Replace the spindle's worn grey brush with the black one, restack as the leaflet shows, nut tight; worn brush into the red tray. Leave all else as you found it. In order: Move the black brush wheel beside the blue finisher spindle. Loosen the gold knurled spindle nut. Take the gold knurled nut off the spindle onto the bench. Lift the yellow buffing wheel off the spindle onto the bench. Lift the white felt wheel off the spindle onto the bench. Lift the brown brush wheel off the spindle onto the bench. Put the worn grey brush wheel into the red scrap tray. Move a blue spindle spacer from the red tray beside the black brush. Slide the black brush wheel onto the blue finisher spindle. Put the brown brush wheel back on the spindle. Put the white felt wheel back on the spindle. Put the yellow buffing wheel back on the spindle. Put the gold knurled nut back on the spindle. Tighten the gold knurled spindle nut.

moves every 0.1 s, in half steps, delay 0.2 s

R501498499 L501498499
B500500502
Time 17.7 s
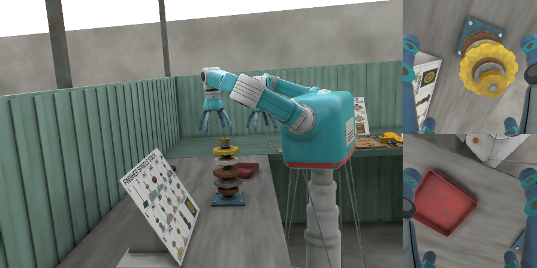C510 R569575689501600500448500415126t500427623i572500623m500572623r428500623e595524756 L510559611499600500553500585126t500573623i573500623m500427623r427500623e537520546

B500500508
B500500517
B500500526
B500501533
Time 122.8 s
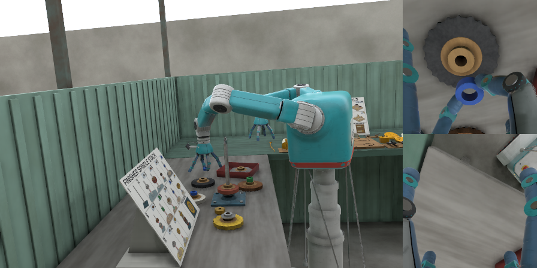C510 R583605774500600500458500409126t500427623i573500623m500572623r428500623e651544799 L495617669501600500464500593021t500516622i583500619m500482622r425500622e519531610

hold
hold
L486512500
L475528500
L482534498
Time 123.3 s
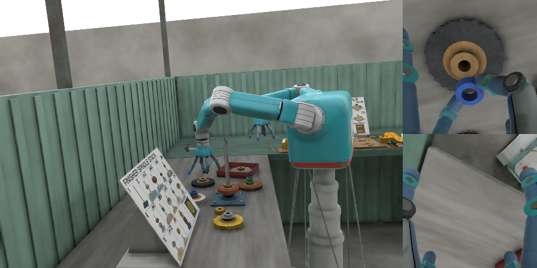C510 R583605774500600500458500409126t500427623i573500623m500572623r428500623e651544799 L495619669500600500464500593021t500516622i583500619m500482622r425500622e519533610

L494528500501500501500
L500514500
L501502499
hold
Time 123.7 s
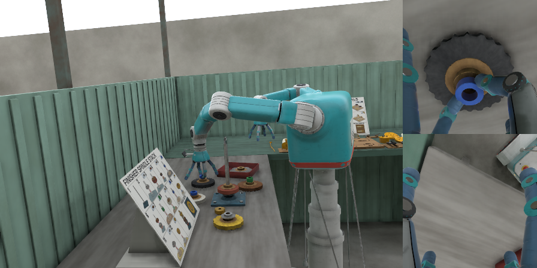C510 R583605774500600500458500409126t500427623i573500623m500572623r428500623e651544799 L491626669500600500464500593021t500516622i583500619m500482621r425500622e518538611

hold
L501498499500498500500t500490495i501500499m500517492
Lt500499500i501500500m500501500
L501498499500496500500t500501500m500499500
Lt500502499i501500499m500497500
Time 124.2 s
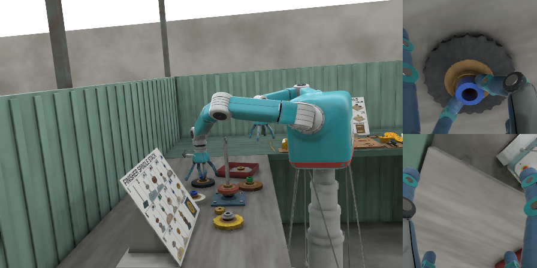C510 R583605774500600500458500409126t500427623i573500623m500572623r428500623e651544799 L491626669500600500463500593022t500517622i582500619m500482621r425500622e518538611

L501496499500496500500t500503499m500496500
L501494499t500509500i504500497m500491501r494500497
L500486500t500518501i509500494m500480501r488500494
L500478500500502500500t500524501i510500493m500475501r486500492
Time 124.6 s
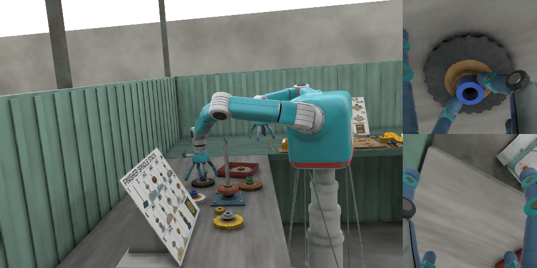C510 R583605774500600500458500409126t500427623i573500623m500572623r428500623e651544799 L491626669500600500461500592029t500521622i583500619m500479622r425500622e518538611

L501474501500504500500t500527501i509500493m500472501r486500491
L503476500500504500500t500522500m500478500r490500492
L501476499499504501500i504500497m500486500
L500474500r496500496
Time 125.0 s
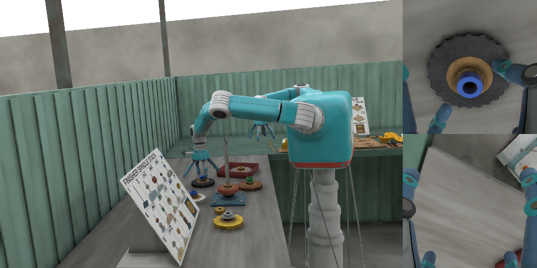C510 R583605774500600500458500409126t500427623i573500623m500572623r428500623e651544799 L491622669500600500463500593083t500549624i593500612m500452624r410500614e518535611

L500472503499502501500i503500497e507478507
L500472503496502501500e508478511
L501468504494500503500r499500499e507482510
L500470503494500503500
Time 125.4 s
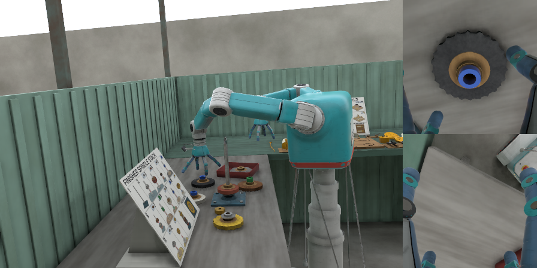C510 R583605774500600500458500409126t500427623i573500623m500572623r428500623e651544799 L491617669499600499464501593102t500558623i595500609m500443623r405500609e520531612

L499476504493500504500
L500484506490500504500
L500494508489502506500
L499500510487502507500
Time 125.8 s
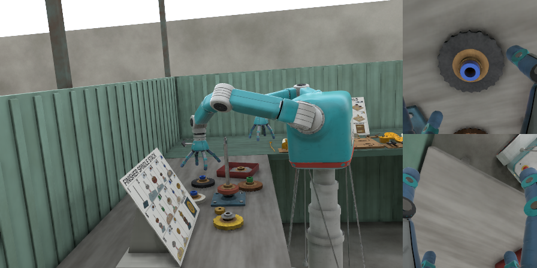C510 R583605774500600500458500409126t500427623i573500623m500572623r428500623e651544799 L491611670497600494464505593102t500558623i596500608m500442623r404500609e521529615

L500502508486502508500
L501502510486500508500
L501506507489500506500
L500510506493500504500
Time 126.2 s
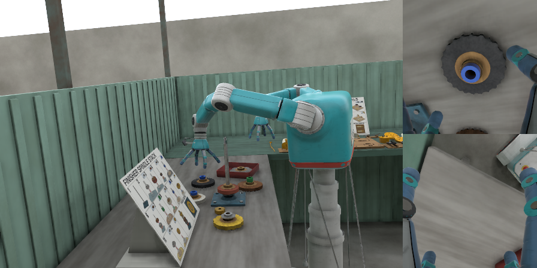C510 R583605774500600500458500409126t500427623i573500623m500572623r428500623e651544799 L490612672492598484465512593102t500558623i596500608m500442623r404500609e523530622

L500516503494500503500
L501516501
L501516501499502501500
L501516501499500501500
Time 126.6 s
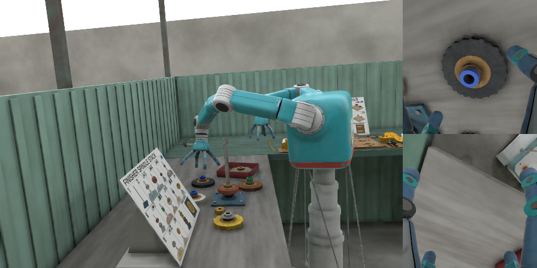C510 R583605774500600500458500409126t500427623i573500623m500572623r428500623e651544799 L490615673489597478464517592102t500558623i596500608m500442623r404500609e524533626

L501510499499500501500
L501500499
hold
hold
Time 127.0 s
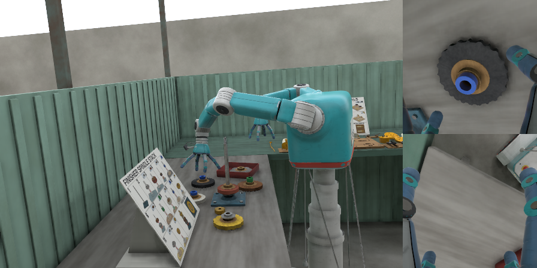C510 R583605774500600500458500409126t500427623i573500623m500572623r428500623e651544799 L490618673488597477465518592102t500558623i596500608m500442623r404500609e524534627

L501522499t500495500m500503500
L503544497t500488500m500511500
L504552499
L503546500t500492500m500511500
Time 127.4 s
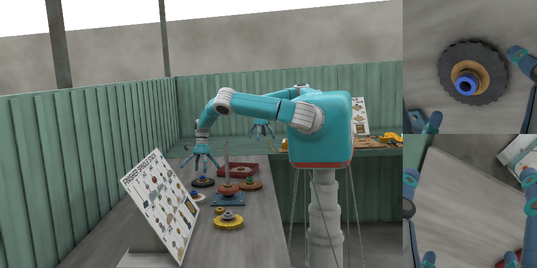C510 R583605774500600500458500409126t500427623i573500623m500572623r428500623e651544799 L490622673488597477465518592098t500555623i596500608m500444623r404500609e523538628

L503530500500500500500t500496500m500511500
L501514499t500497500m500511500
L501504499t500495500m500505500
Lt500507500
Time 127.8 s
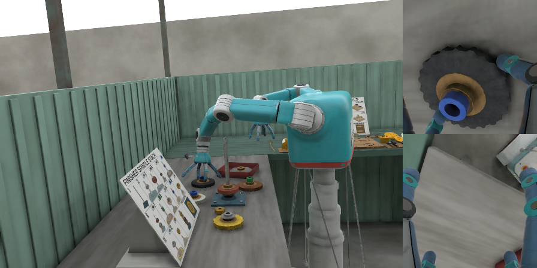C510 R583605774500600500458500409126t500427623i573500623m500572623r428500623e651544799 L490630673489597477465518592077t500546623i596500608m500455623r404500609e523543629

hold
hold
hold
Lm500505500
